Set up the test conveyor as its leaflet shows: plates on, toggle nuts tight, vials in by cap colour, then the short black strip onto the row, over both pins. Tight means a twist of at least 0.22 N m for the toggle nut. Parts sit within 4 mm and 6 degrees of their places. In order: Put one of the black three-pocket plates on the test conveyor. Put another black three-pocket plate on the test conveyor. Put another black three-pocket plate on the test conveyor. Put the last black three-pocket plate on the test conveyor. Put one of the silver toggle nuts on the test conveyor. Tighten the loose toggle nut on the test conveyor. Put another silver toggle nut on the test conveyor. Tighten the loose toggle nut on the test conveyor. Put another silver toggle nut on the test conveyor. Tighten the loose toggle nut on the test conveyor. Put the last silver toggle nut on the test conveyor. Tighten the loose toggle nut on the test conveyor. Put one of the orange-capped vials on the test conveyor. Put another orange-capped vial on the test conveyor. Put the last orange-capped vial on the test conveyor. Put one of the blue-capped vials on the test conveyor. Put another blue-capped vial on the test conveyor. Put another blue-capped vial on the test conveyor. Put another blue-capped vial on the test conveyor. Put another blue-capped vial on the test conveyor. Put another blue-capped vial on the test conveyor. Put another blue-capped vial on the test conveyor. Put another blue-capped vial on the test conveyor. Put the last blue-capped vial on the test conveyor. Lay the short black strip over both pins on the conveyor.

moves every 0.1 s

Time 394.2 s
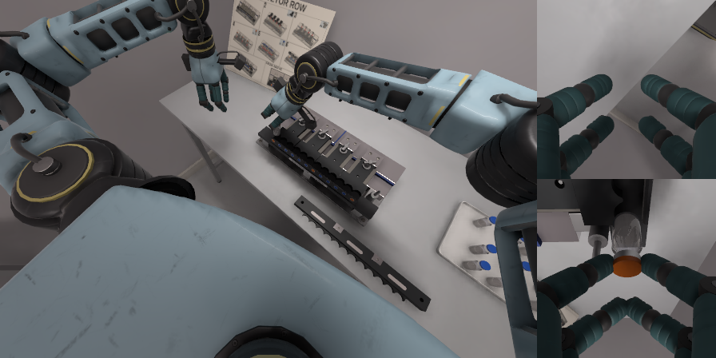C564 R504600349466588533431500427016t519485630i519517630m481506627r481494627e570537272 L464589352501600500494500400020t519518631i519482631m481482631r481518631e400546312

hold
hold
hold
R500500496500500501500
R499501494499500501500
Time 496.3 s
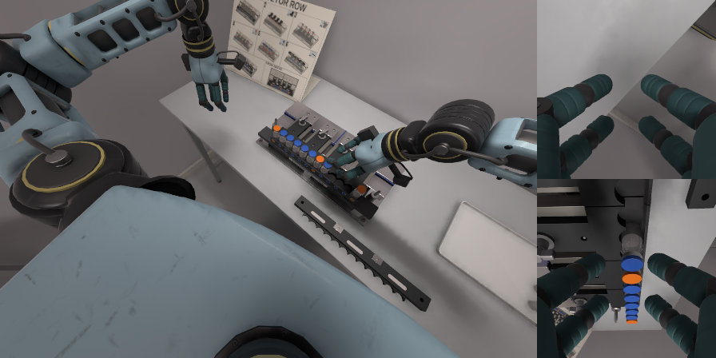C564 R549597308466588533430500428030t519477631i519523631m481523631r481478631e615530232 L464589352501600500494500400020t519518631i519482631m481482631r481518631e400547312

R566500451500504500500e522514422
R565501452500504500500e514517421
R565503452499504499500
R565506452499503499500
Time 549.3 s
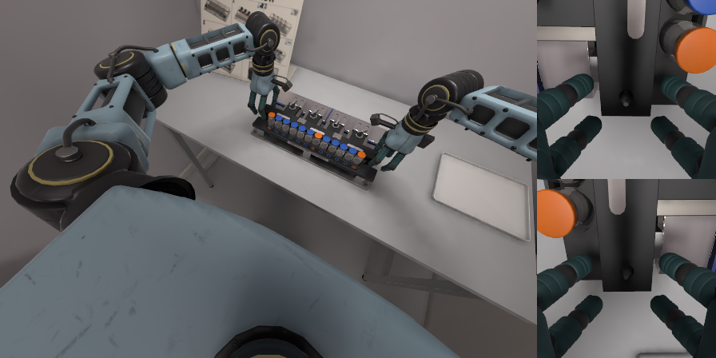C564 R583612322500600500551500586047t518468631i519532631m481528630r481472631e605539250 L496613373500600500449500414047t518532631i519468631m481471631r481529631e431560331

Lr500503500
R500490498r500498500 L500490498
R500476498 L500476498m500499500
R506462488 L492461493
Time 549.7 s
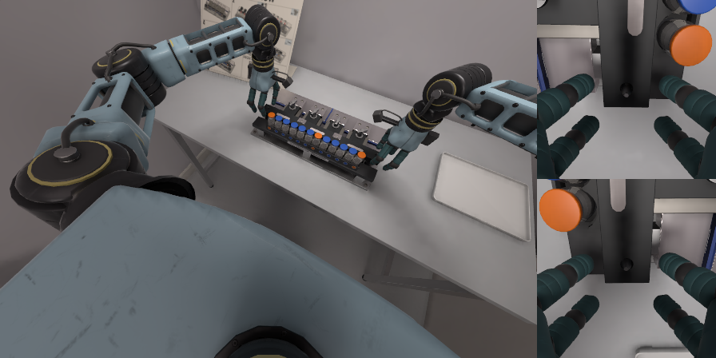C564 R583607321500600500551500586047t518469631i519532631m481530631r481469631e605538249 L496608373500600500449500414047t518531631i519469631m481470631r481531631e431559331

R515453472m500501500 L479451484
R526454454 L464451473
R533460441 L451457464
R538466434 L444465459
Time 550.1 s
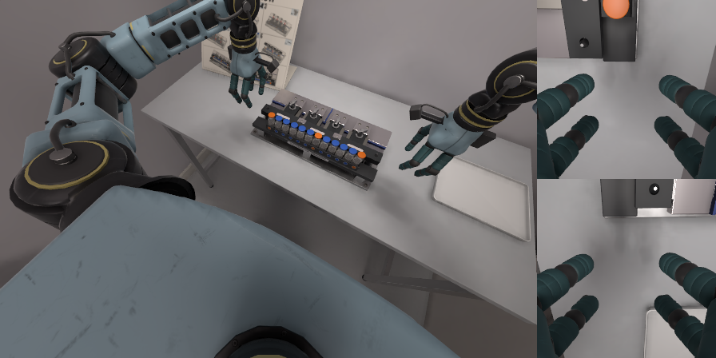C564 R592592306500600501551499586047t518469631i519532631m481531631r481469631e613531235 L483592364501600501449502414047t518531631i519469631m481469631r481531631e419553328

R539470432e520494432 L441469457
R534475440 L448474462
R527481453 L459480470
R517488470 L474488481
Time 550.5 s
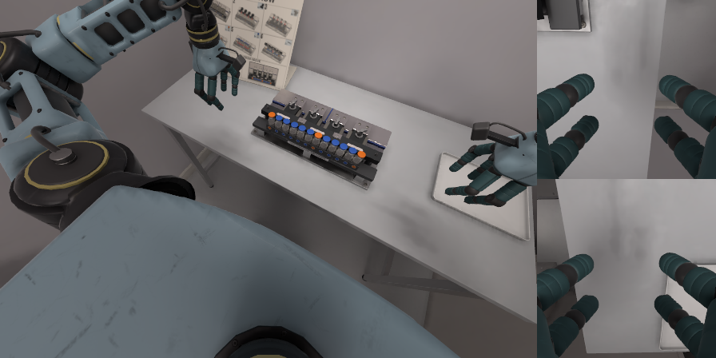C564 R603584288500600502551499586047t518469631i519532631m481531631r481469631e619531214 L466584353501600502449502414046t518531631i519469631m481469631r481531631e403548316

R509494485 L487494491
R504498494 L495498497498500501500
hold
hold
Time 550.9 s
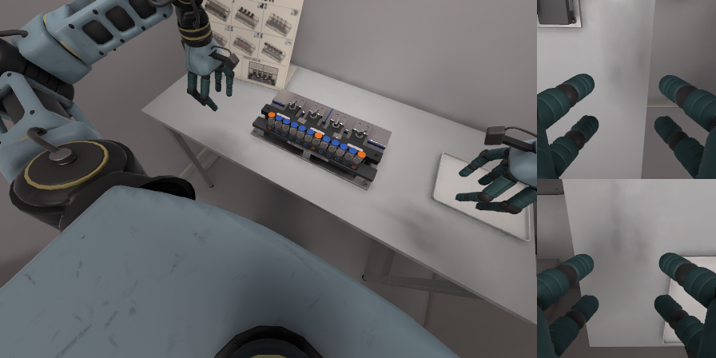C564 R604583285500600500551500586047t518469631i519532631m481531631r481469631e619531210 L464583351500600500449500414046t518531631i519469631m481469631r481531631e400547313

hold
hold
hold
R501500498 L499500499
hold
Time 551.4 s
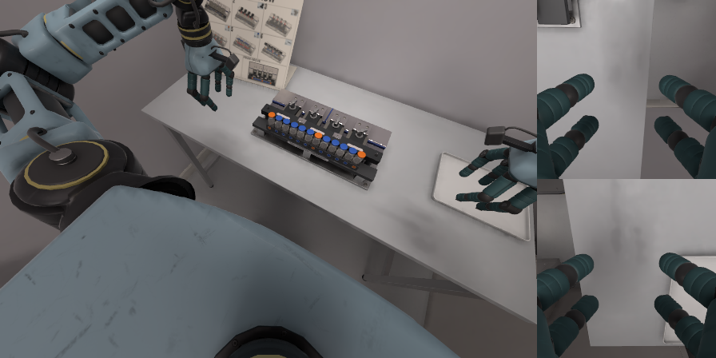C564 R605583285500600500551500586047t518469631i519532631m481531631r481469631e620531210 L464583351500600500449500414046t518531631i519469631m481469631r481531631e400547313

L499500499
R500500498
hold
hold
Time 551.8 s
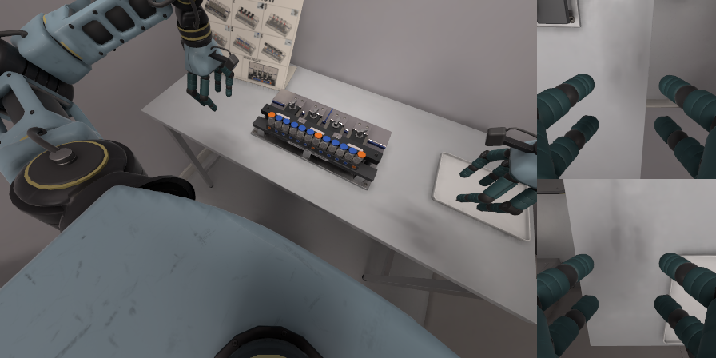C564 R605583285500600500551500586047t518469631i519532631m481531631r481469631e620531210 L464583351500600500449500414046t518531631i519469631m481469631r481531631e400547313

hold
hold
hold
hold
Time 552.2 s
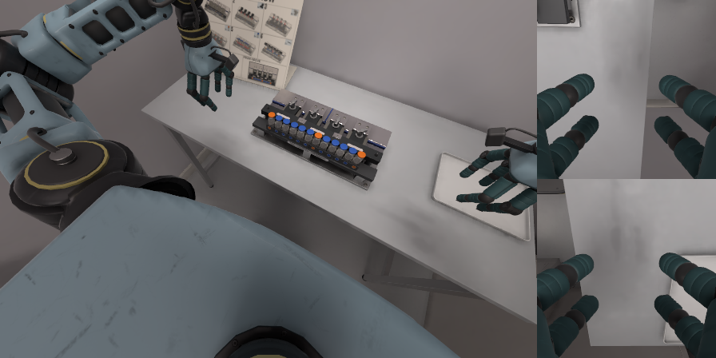C564 R605583285500600500551500586047t518469631i519532631m481531631r481469631e620531210 L464583351500600500449500414046t518531631i519469631m481469631r481531631e400547313

done
